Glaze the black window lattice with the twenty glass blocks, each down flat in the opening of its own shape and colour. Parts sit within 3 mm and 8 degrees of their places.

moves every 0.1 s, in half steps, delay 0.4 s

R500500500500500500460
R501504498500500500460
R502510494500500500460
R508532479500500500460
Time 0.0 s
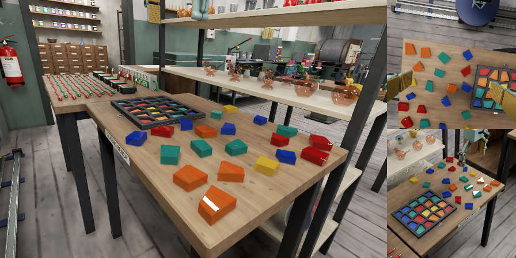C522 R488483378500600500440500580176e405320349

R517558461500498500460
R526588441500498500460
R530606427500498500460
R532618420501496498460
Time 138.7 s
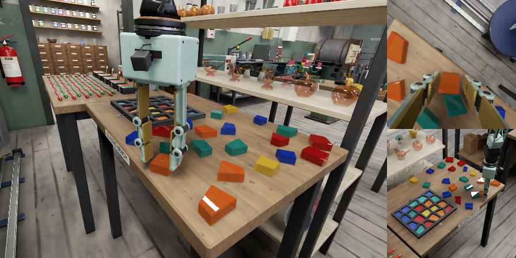C522 R485551349500600500408500539050e451354343

hold
R500500500
hold
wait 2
R500502500500500500519
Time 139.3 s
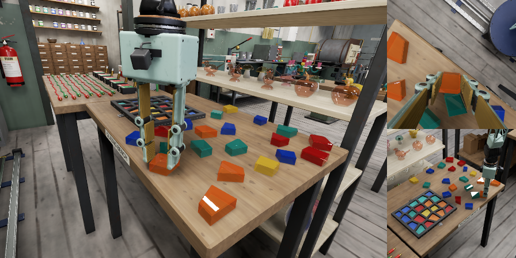C522 R485550349500600500408500539047e451353343

hold
hold
hold
hold
R500488500
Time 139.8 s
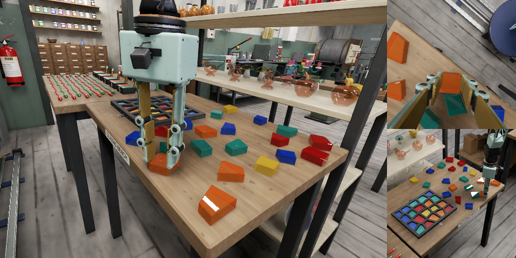C522 R485550349500600501408500539051e451353343

R500470500
R498454499
R498448499
R500460500
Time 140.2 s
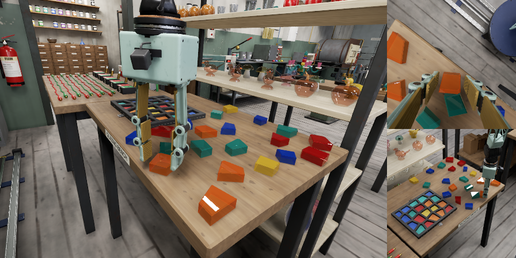C522 R485550349500600500408500539065e450353343

R500482500
hold
hold
R500502500500498500500
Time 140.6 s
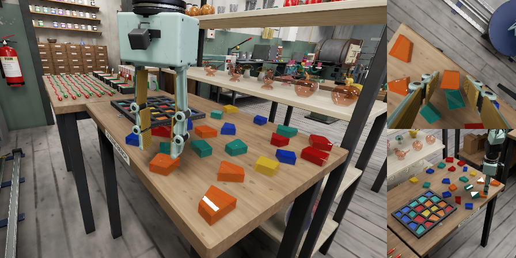C522 R485540349500600501408500539065e443345342

R500506500
R498510501500498500500
R498510501500498500500
R498510501
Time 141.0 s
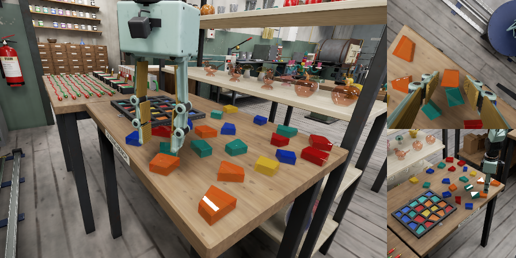C522 R485540349500600500408500538065e443345342

R498508499500498500500
R500506500
R500502500
hold
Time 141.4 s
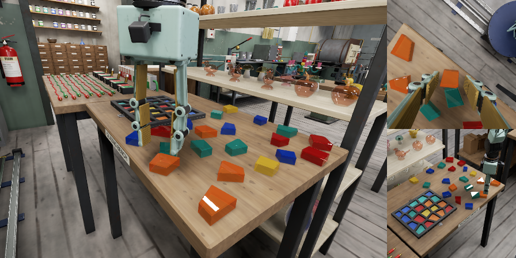C522 R485542349500600500407500537065e445347342

hold
R500516500
R500532500500502500500
R500538500
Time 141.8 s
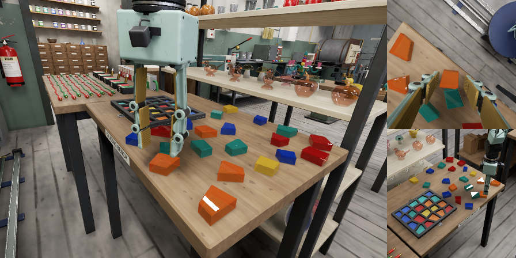C522 R485543349500600500407500536065e445347343

R500530500501500498495
R500518500
R500512500
hold
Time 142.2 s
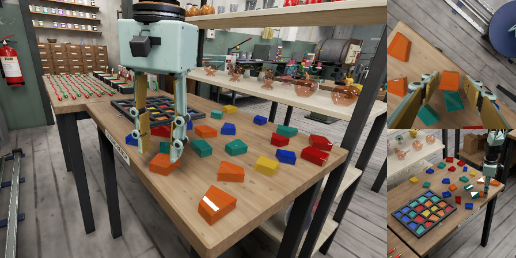C522 R485549349500600500407500537065e449351343

hold
hold
R500500500500500500485
hold
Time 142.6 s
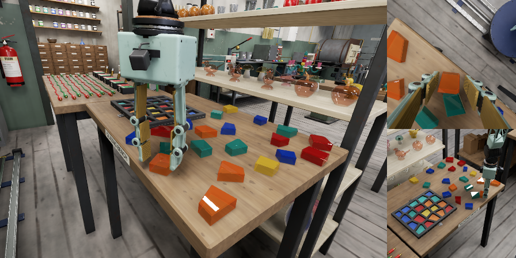C522 R485551349500600501407500537061e451353343

hold
R498504499
hold
hold
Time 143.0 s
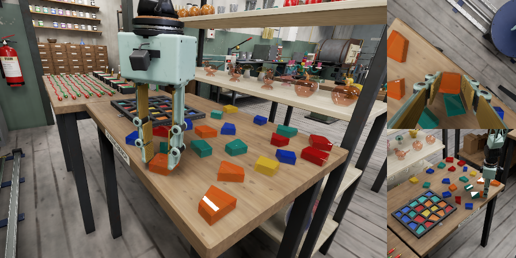C522 R485551349501600501407500537048e451353343

R500500500
hold
hold
hold
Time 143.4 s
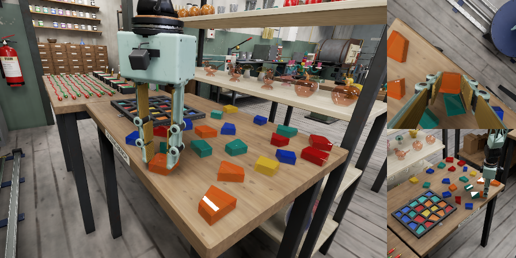C522 R485551349501600501407500537047e451353343

R500502500500500500519
hold
hold
hold
hold
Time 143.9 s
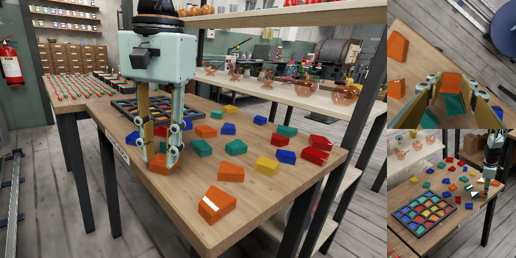C522 R485550349501600501407500537046e451353343

R500488500
R498470499
R498454499
R500448500
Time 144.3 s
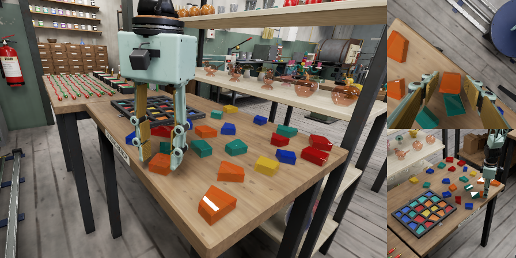C522 R485551349501600501407500537065e451353343

R500460500
hold
R500500500
hold
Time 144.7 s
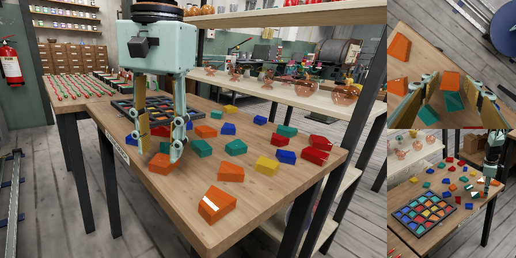C522 R485542349501600501407501537065e444346342

hold
R500502500
R500504500
R499508502
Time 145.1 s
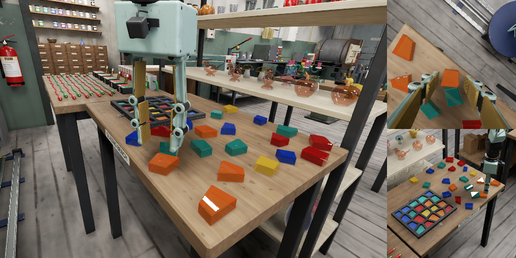C522 R484540349501600501407500537065e443345342

R499510502500498500500
R498510501
R498510499
hold
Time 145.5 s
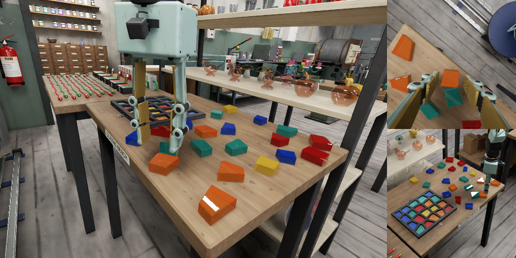C522 R484540349501600501407500537065e443346342

hold
hold
R500516500
R500532500
